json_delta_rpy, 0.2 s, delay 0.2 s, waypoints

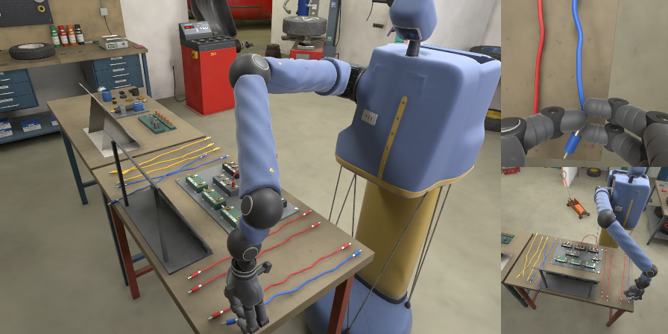R 876 157 37, 1 0 -100, 1 100 0, 0, tips 0 -9 159, 15 8 161, -15 7 159. Base. Camera 1208 610 830, -52 -68 -51, -80 61 1

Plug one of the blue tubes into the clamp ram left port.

{"arm": {"position": {"x": -0.7, "y": 0.7, "z": 6.5}, "rotation": {"roll": -0.1, "pitch": 0.1, "yaw": 0.0}, "thumb": {"thumb_x": 0.0, "thumb_y": 19.8, "thumb_z": -14.2}, "index": {"index_x": 0.0, "index_y": -17.2, "index_z": -11.3}, "middle": {"middle_x": 0.0, "middle_y": -13.9, "middle_z": -8.3}}, "base": {"forward": 0.0, "left": 0.6, "turn_left": 0.0}}
